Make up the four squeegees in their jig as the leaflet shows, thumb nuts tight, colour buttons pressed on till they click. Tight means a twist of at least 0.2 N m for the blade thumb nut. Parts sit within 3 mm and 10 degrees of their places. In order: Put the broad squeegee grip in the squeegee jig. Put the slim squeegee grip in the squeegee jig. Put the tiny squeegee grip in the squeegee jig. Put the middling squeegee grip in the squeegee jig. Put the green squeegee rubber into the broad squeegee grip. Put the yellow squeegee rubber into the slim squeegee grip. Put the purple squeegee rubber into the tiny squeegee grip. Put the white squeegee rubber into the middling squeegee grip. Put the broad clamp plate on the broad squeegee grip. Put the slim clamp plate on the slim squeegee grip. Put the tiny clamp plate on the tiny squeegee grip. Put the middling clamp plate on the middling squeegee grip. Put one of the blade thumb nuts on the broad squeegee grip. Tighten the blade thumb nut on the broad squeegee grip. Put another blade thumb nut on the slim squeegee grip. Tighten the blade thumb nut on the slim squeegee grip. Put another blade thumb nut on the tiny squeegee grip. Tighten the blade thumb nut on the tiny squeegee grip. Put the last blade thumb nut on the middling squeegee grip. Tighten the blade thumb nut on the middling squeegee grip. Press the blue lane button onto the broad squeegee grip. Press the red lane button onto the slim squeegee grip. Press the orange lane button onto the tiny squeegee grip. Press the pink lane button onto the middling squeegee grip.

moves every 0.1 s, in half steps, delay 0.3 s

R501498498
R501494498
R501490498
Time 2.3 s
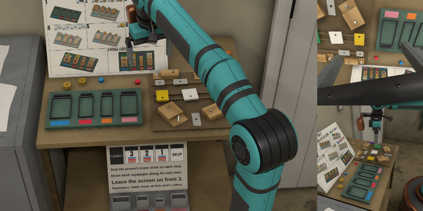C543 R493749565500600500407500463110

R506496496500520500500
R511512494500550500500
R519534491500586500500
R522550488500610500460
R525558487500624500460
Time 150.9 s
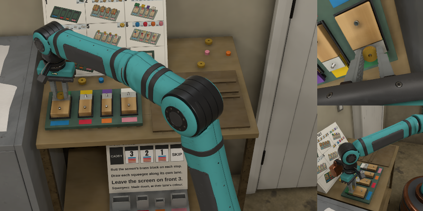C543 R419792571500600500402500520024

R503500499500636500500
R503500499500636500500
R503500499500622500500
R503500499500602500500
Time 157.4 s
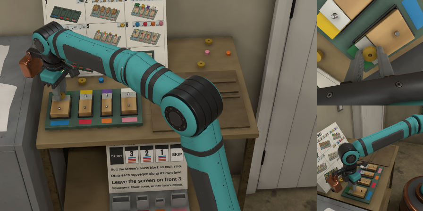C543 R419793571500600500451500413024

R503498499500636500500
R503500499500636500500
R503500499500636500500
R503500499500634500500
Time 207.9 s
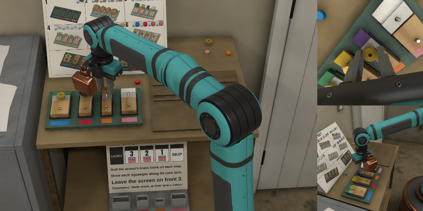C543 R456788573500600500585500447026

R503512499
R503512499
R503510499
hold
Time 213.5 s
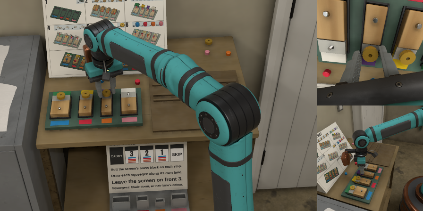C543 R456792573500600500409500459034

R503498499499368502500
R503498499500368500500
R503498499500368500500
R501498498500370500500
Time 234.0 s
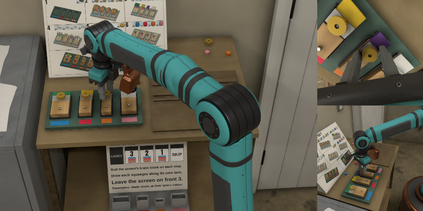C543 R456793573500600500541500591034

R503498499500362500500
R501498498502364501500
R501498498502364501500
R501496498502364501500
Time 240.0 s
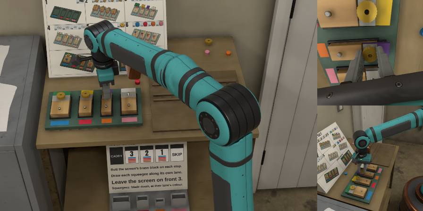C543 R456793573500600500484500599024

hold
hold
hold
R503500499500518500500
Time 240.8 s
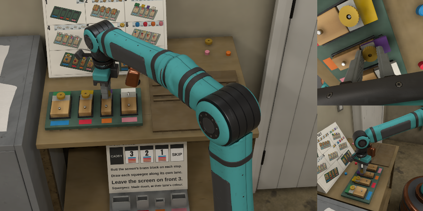C543 R456793573500600500518500598025

hold
R501500498500502500514
R501500498500502500509
hold
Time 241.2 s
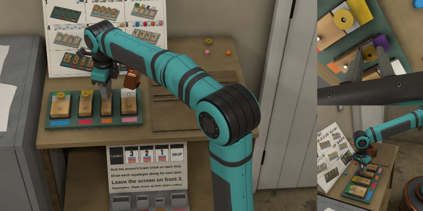C543 R456793573500600500527500596025

R503496499
hold
hold
hold
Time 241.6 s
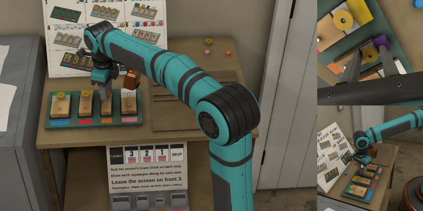C543 R456793573500600500528500596034

hold
R503482499
R503464499500496500500
R510448502503476499500
R518446508503450497500
R531450515504418495500
R537458520505396493500
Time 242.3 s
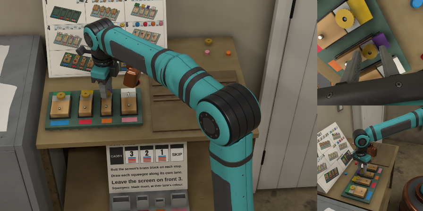C543 R456791573500600500528500596034

R543466522506382492500
R544472525506378490500
R546478526505376487500
R545482527504376484500
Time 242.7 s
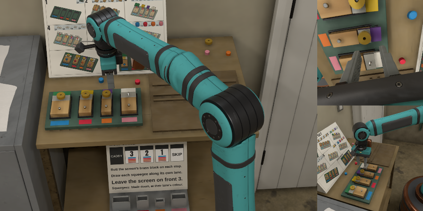C543 R460782576502600502486498599034

R547484528501376483500
R549484529501378481500
R550486532500378480500
R550486532500378480500
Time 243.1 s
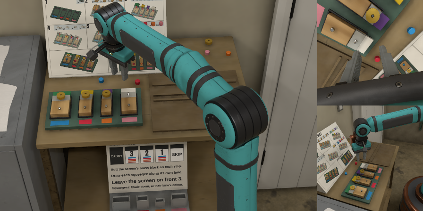C543 R469778581506599509417500555034

R551488534497378477500
R551490534497378477500
R551492534496378474500
R554492538495378472500
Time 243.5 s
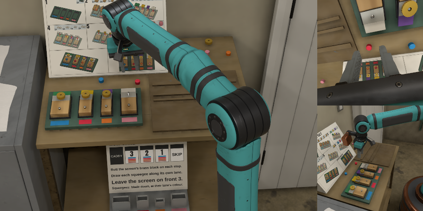C543 R477776587509599514402511484034

R555492540493380471500
R558492544492380468500
R561494547490380468500
R564494549491380466500
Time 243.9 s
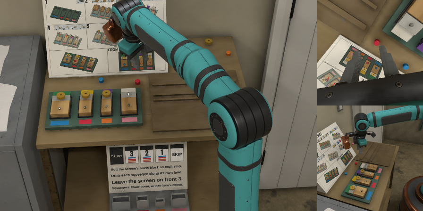C543 R485775592512598518434522428034

R568498555489382465500
R574498561487384464500
R585502572488388462500
R595504583487396464500
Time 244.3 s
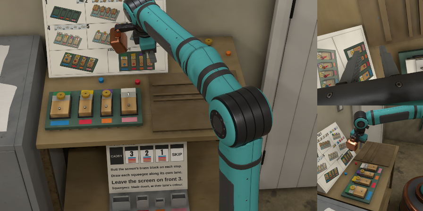C543 R496774602516596524513522403034

R601508590490422472500
R604512598494450482500
R603520602498478490500
R603524606
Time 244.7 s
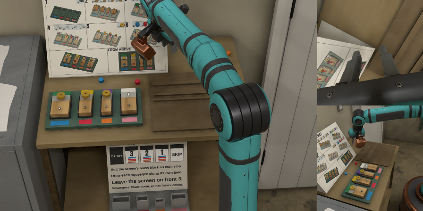C543 R509775613519594528568508427034

R600532607
R595540609
R587554604
R574564594
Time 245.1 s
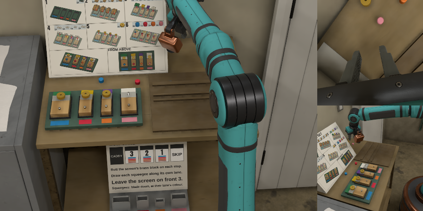C543 R529779633520594529583500445034

R550564567
R528552538
R510530513
hold
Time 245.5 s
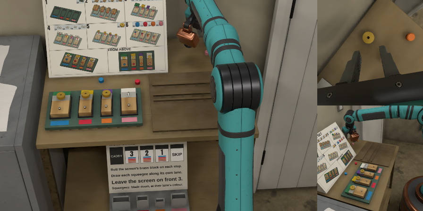C543 R544789651520594529583499444034

hold
hold
hold
hold
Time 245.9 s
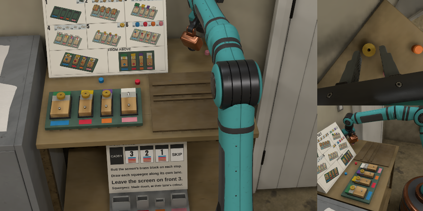C543 R546795654520593529583500444034

R497498497
R495498496
hold
hold
R499496497
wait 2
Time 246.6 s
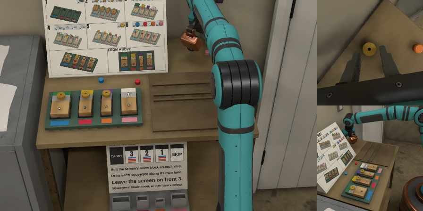C543 R546795654520593529583500444034

R501506503
R502518505
R503526508
R504526506
R503518503
R503512503
hold
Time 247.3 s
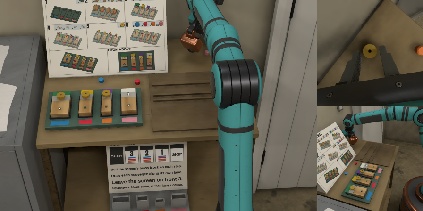C543 R546797655520593529583500444034

hold
hold
R499496497502500501466
hold
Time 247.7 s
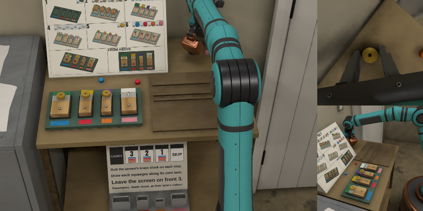C543 R547801656520593529583500444034

hold
hold
hold
hold
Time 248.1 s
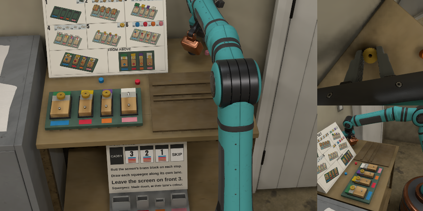C543 R547801656520593530583500444024

R498492495
R498486490
R496476472
R493466449
R475460420
R449458399
R427462389498502499500
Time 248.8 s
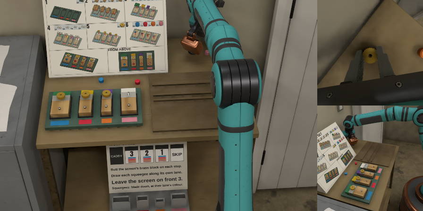C543 R546799655520593530583500444024

R413466388
R408472392497502501500
R404474393499502502500
R401478396499502502500
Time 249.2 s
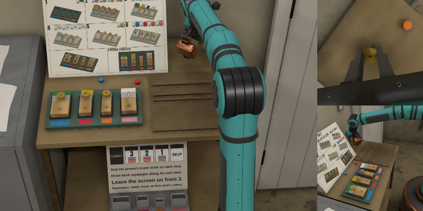C543 R540793640520593530583500444024

R398480397
R397482398499502502500
R397484398499504502500
R396486400
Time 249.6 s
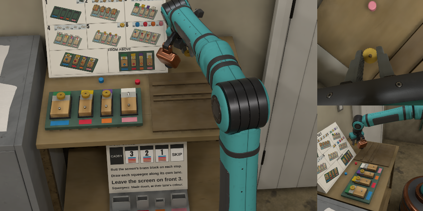C543 R526789623521593530582500443024

R396490400
R394490401497502501500
R394494401
R393498403
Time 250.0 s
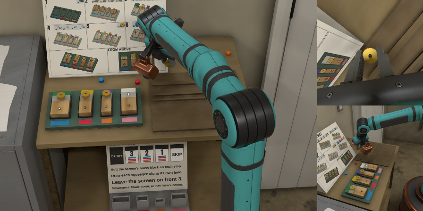C543 R506786604521593530581500441024

R398504407499502502500
R415514423
R437522443
R466518468
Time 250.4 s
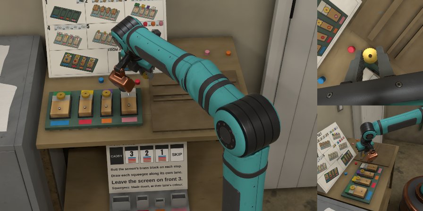C543 R490785589521593529580500440024

hold
hold
hold
hold
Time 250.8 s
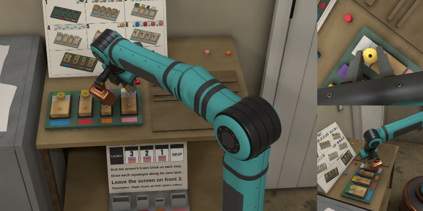C543 R475788576521593529580500440024

hold
R503498499
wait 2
R502500501
R504504502
R504508502
R502512501
R501512498
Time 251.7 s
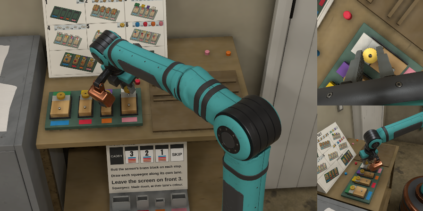C543 R475788575521594528580500440024

R501512498
R501508498
hold
hold
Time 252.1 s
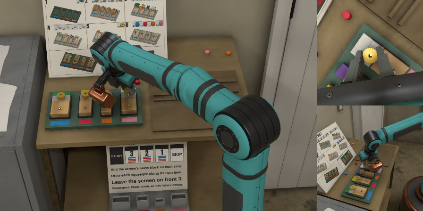C543 R475791576521594528580500440024

R503502499500502500515
R503502499500502500510
hold
hold
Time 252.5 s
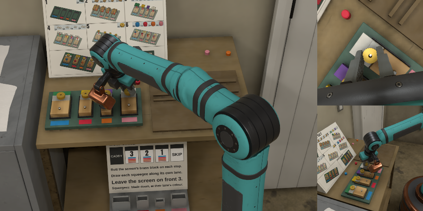C543 R475791575522593529580500440024

R501496498493500506500
R501498498484500513500
R499498497474500520500
R499498497470500524500
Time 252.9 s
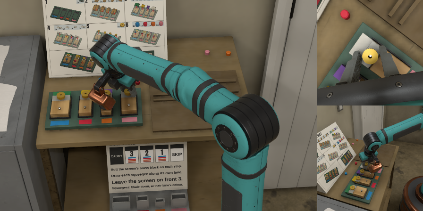C543 R475792576522593528579500439034

R500498496469500526500
R500496496469500526500
R500496496474484520500
R501496498483454510500
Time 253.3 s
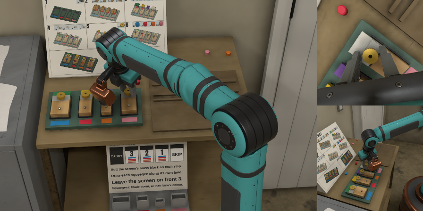C543 R474792575513598516579500439034

R501498498492428503500
R501498498498414499500
R501498498500414500500
R501496498501416498500
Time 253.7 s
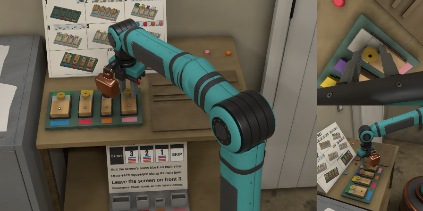C543 R474792575500600501585500447034

R501496498500432500500
hold
R503498499500486500500
hold
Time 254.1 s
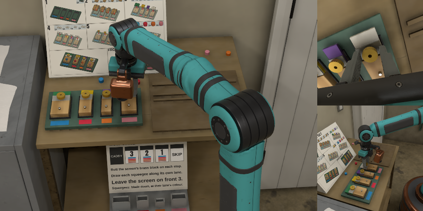C543 R474792575500600500599500489034

hold
R501498498500500500500
hold
R501498498500500500466
